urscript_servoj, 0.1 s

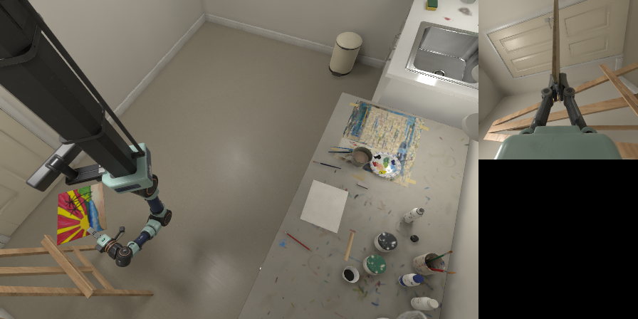R joints -57 3 125 -99 -99 -27, 335 100 164, 71 -71 2, 17 13 -98, 3. Torso joints 51. Base. Camera -417 605 1451, -4 -49 -87, -97 21 -7
servoj([-0.9968, 0.0506, 2.1895, -1.7219, -1.7213, -0.4689])
rq_move(248)
set_torso([0.051])
set_base([0.000, 0.000, 0.0000])

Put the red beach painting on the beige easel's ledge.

servoj([-0.9546, 0.0987, 2.1263, -1.7132, -1.6815, -0.2978])
rq_move(254)
set_base([0.000, 0.000, 0.0001])
